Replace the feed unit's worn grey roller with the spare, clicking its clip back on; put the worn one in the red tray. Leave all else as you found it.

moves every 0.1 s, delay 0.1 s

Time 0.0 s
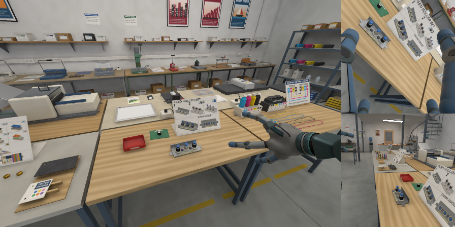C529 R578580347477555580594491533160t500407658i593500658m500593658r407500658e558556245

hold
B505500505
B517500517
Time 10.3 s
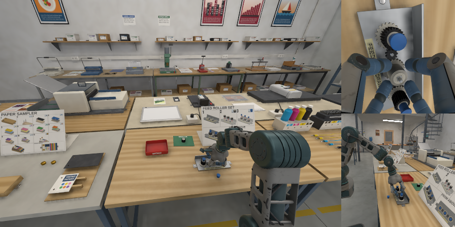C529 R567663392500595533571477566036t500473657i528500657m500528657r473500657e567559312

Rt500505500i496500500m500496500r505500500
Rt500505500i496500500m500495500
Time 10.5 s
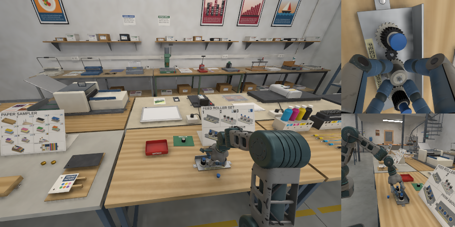C529 R567663392500595533571477566031t500476658i526500657m500525657r475500657e567559312

Rt500501500i496500500m500495500r501500500
Rt500502499i499500499m500499499r502500499
Rt500505497i494500497m500494497r508500497
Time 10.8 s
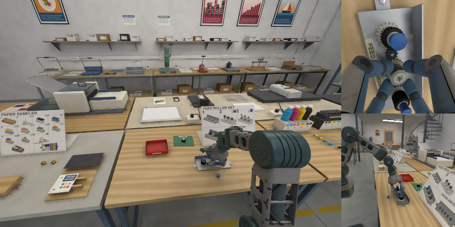C529 R567662392500595533571477566028t500477658i524500658m500524658r476500658e567559312

Rt500510496i489500495m500488494r513500494
Rt500511495i485500493m500484492r516500492
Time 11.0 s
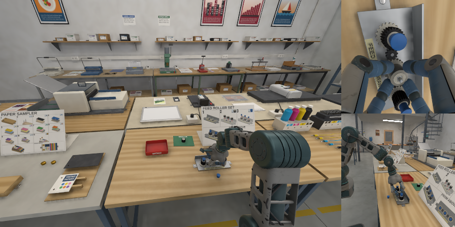C529 R567663392500595533571477567027t500478657i524500657m500524657r477500657e567559312

R500500500i486500494m500485493
R500495500r515500493
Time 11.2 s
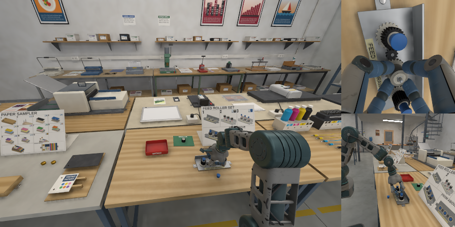C529 R567663392500595533571477567026t500478657i523500657m500523657r478500657e567559312

R500485500
R500477500
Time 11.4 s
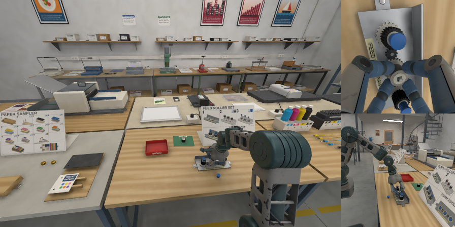C529 R567661392500595532571477567026t500478657i523500657m500523657r478500657e567559311

R500475500
R495474502500499500500
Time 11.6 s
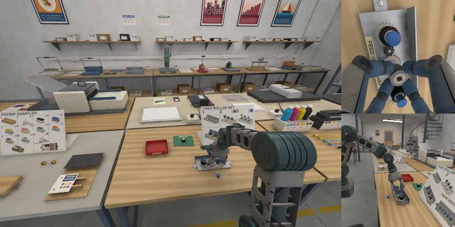C529 R567656392500594533571477566026t500478657i523500657m500523657r478500657e567558309

R486472506499498500500e498499494
R473476512499498500500
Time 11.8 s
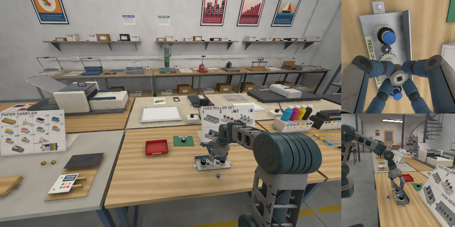C529 R566652392500594533571477567026t500478657i523500657m500523657r478500657e566557307

R461487516500497500500
R451497521500496500500
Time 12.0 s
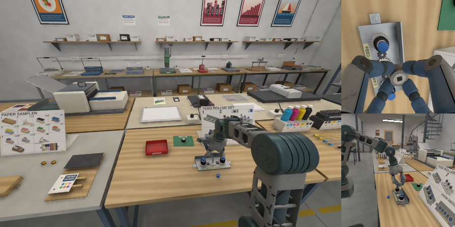C529 R559645396499595532569477568026t500478657i523500657m500523657r478500657e565557307

R449502521499496500500
R450503520499496500500
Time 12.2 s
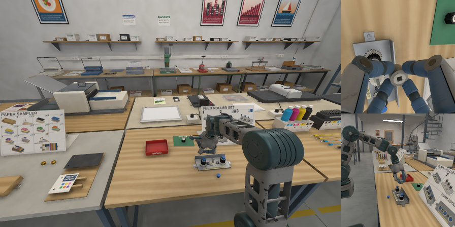C529 R548645400498595532567477571026t500478657i523500657m500523657r478500657e561558311

R450503521500496500500
R450503521501495500500
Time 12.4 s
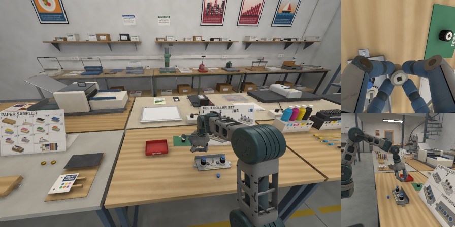C529 R540646403498595531566478572026t500478657i523500657m500523657r478500657e557559317

R450504520500495500500
R451504520500495500500
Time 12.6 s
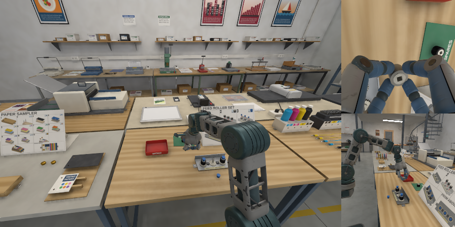C529 R527647409496595531562478575026t500478657i523500657m500523657r478500657e551560322

R450503521500495500500
R450503521500495500500
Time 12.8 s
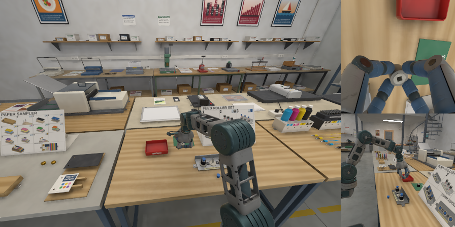C529 R516648413495595530560478577026t500478657i523500657m500523657r478500657e545562328

R450503520501495500500
R450504520501496500500e469517523
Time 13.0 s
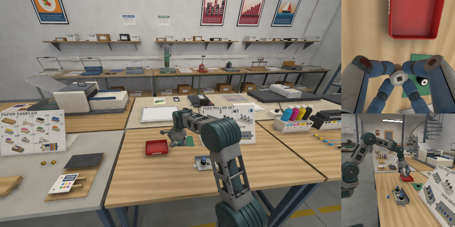C529 R506648418494595530557479580026t500478657i522500657m500523657r478500657e539565334

R450503521500496500500
R450505520500496500500
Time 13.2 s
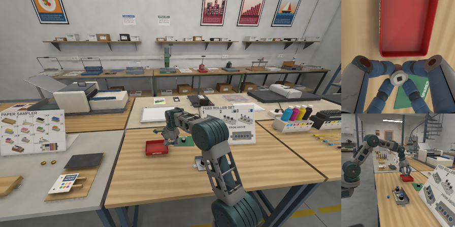C529 R495649422494595530555479581026t500478657i522500657m500523657r478500657e532568339

R451508520501496500500
R458512517501497500500
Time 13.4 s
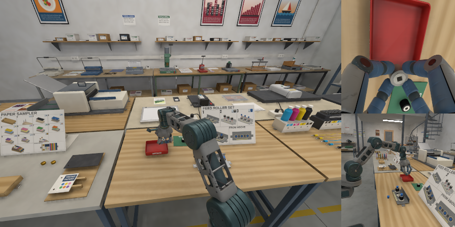C529 R484650426493595529552479583026t500478657i522500657m500523657r478500657e525572344

R471516513
R484514507500499501500
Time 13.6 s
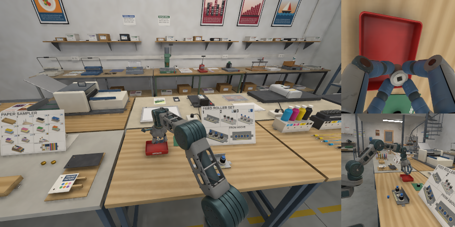C529 R476653430492595529550479584026t500478657i523500657m500523657r478500657e517577349

R494507502
hold
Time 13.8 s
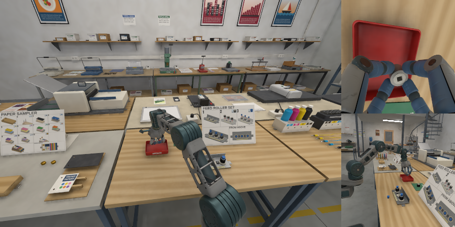C529 R474656431492596528550479584026t500478657i522500657m500523657r478500657e514579351

hold
R500500500501500500500
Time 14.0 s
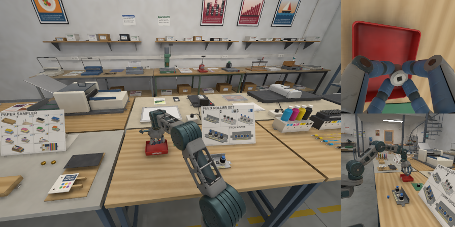C529 R473656431492595529550479584026t500478657i522500657m500523657r478500657e514580351

hold
hold
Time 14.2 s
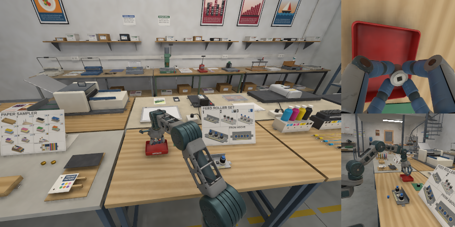C529 R473656431492595529550479584026t500478657i522500657m500523657r478500657e514579351

R500508500500499500500
R500517500500498500500
